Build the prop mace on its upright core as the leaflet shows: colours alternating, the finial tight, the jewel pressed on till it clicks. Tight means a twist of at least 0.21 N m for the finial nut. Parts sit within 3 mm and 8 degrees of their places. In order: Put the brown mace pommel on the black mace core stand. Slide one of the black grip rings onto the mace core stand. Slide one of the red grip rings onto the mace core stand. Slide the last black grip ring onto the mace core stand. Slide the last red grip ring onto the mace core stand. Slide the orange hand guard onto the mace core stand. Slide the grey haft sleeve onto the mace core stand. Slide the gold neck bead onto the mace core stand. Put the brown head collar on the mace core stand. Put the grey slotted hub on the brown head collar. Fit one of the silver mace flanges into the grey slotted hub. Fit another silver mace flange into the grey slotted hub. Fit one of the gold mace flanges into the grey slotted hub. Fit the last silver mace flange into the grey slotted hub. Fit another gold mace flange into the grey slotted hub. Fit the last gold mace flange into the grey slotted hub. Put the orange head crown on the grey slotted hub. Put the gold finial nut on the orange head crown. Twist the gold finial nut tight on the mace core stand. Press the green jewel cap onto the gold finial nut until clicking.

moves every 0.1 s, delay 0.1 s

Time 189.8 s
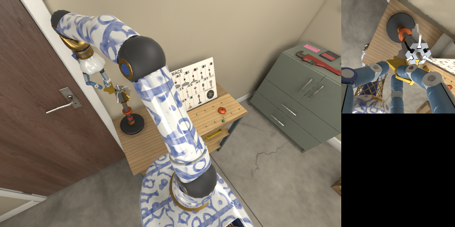C554 R428616372510599505586489550010t500476646i507502647m492502647e486549318 E471554

R499501503
R499502505
R499502506501501500500
R499501506
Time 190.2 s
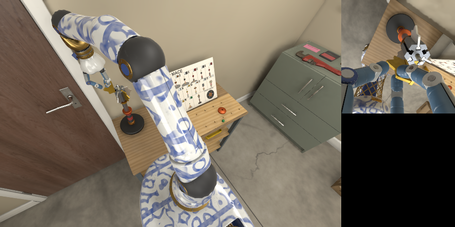C554 R427617373509599505586489550010t500476646i507502647m492502647e485549319 E471554

R499501505
R499501506
R499501506
R499501505
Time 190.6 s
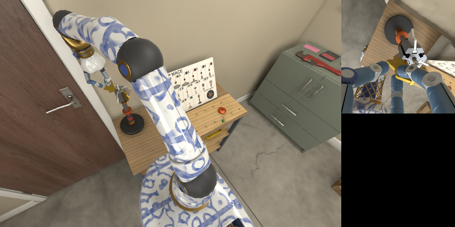C554 R427617375509599506586489549010t500476646i507502647m492502647e484551320 E471554

R498502505501501500500
R499503504
R499504503
R500505501
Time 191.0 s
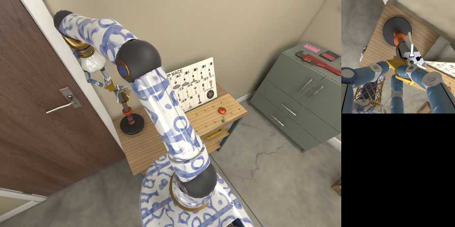C554 R426618377510599507587488548010t500476646i507502647m492502647e483552322 E471554

R500505500
R500505500
R500505500
R500503500
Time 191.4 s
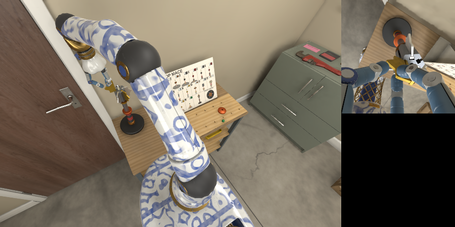C554 R426620378510599507587488548010t500476646i507502647m492502647e483553322 E471554

R500501500
hold
hold
R500510500
R500521500
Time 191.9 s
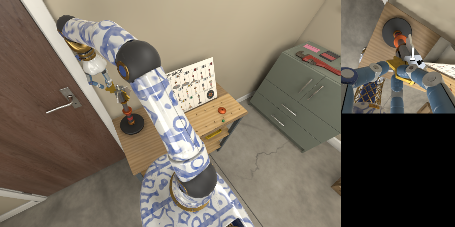C554 R426621378510599507587488548010t500476646i507502647m492502647e483553322 E471554

R501527500
R501526500
R500520500
R500513500
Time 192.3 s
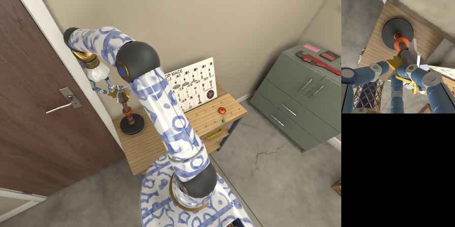C554 R426632378510599507587488548010t500476646i507502647m492502647e482554323 E471554

R500507500
hold
hold
hold
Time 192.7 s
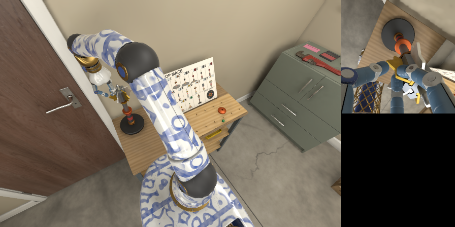C554 R426635378509599507587488548011t500476646i508502647m492502647e482555324 E471554

Ri499500499m501500499
R499500499i499500500m501500500
R498500499t500499500i500501500m499501500
R498498499t500498500i501501500m499501500
R498491499t500497500i501501499m499501499
R498483497t500496500i502501499m499501499
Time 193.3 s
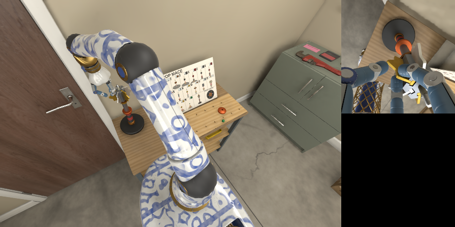C554 R425635377509599507587488548015t500475646i510503647m490503647e481555323 E471554

R500473495t500494500i508506499m492506499
R506467495499499500500t500497500i511508500m489508500
R524472503499492501500t500499500
R543482514498484502500t500503500
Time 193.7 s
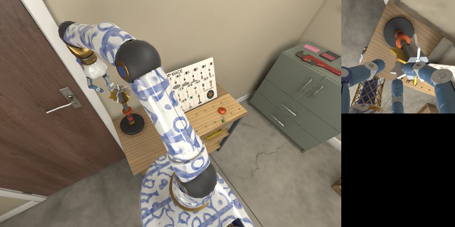C554 R427623376509599506586489550030t500470647i517509646m482509646e483552321 E471554

R554494521498479502500t500504500m498502500
R557505523498477502500t500505500e537489504
R556518520497476502500e535492506
R554527515497476502500
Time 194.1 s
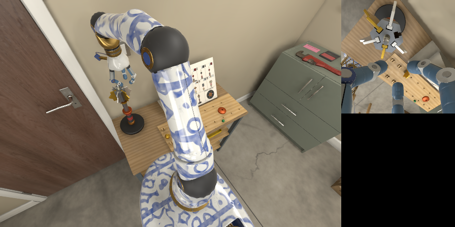C554 R449623385503600506566494575033t500475646i521512647m479512646e497545320 E471554

R550536509497476502500t500501500
R546542504497476501500
R544545502497477501500
R543546502497477501500
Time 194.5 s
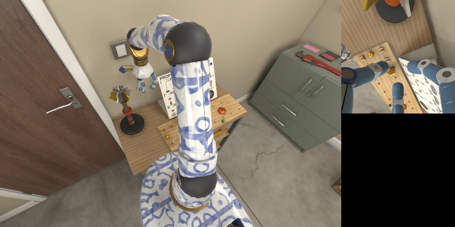C554 R470639388500600501536499593032t500476646i521512647m479512646e509544323 E471554

R543546501497477500500
R543546501497477500500
R543546501497477500500
R543546501497478499500e524521522
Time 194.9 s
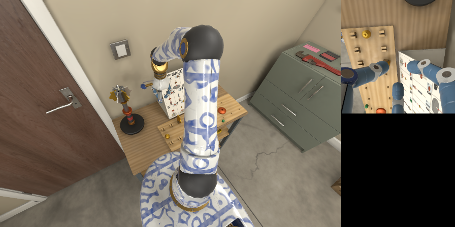C554 R489659389499600496502504600032t500476646i521512647m479512646e517549331 E471554

R543546501497477499500
R542546501497477499500
R541544501497478499500
R537540500498480498500
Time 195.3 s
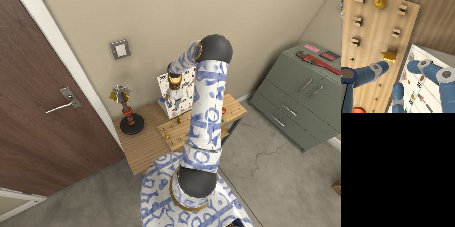C554 R507679390502600491469509595032t500476646i521512647m479512646e527559340 E471554

R529531500499485498500
R520520500499490499500
R510510500
R503503500500498499500
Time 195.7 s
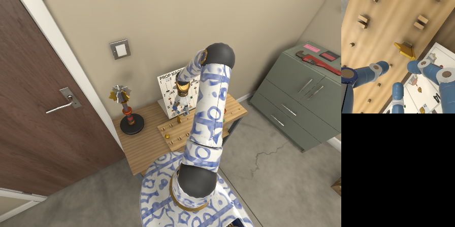C554 R518691390505599489450512586032t500476646i521512647m479512646e533567346 E471554

hold
hold
R495504493
R490509487
